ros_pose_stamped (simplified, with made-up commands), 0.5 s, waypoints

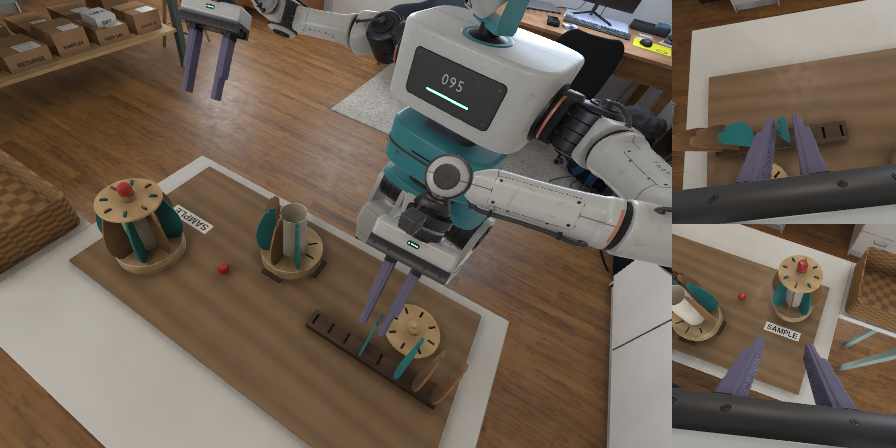R 481 -375 282, 52 26 -81, 44 -90 0, 56. L 529 183 143, 53 13 -84, 23 -97 -1, 24. Base. Camera 792 270 656, -53 -41 -75, -70 70 11
right_pose: {position: {x: 0.4814, y: -0.3746, z: 0.2818}, orientation: {x: -0.928, y: -0.213, z: -0.297, w: 0.069}}
right_gripper: {position: 0.0558}
left_pose: {position: {x: 0.5289, y: 0.1833, z: 0.1433}, orientation: {x: -0.952, y: -0.112, z: -0.281, w: 0.037}}
left_gripper: {position: 0.0242}
base: {forward: 0.0000, left: 0.0000, turn_left: 0.000}

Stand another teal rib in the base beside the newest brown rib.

right_pose: {position: {x: 0.4815, y: -0.3743, z: 0.2820}, orientation: {x: -0.928, y: -0.213, z: -0.297, w: 0.069}}
left_pose: {position: {x: 0.5289, y: 0.1835, z: 0.1534}, orientation: {x: -0.953, y: -0.112, z: -0.281, w: 0.037}}
left_gripper: {position: 0.0000}
